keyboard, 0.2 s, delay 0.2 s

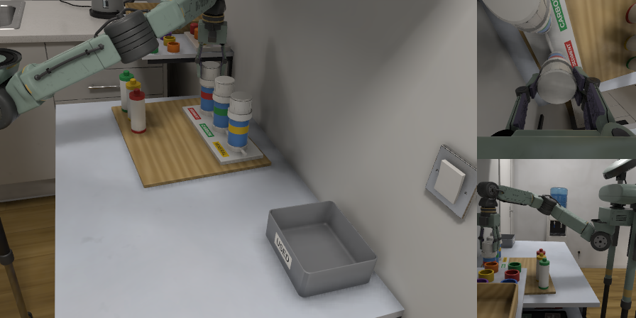R -47 483 1271, 0 100 0, -100 0 -3, 56. Base. Camera 652, 4 53 85, 100 -8 0

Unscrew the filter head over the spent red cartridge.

> q23 x8
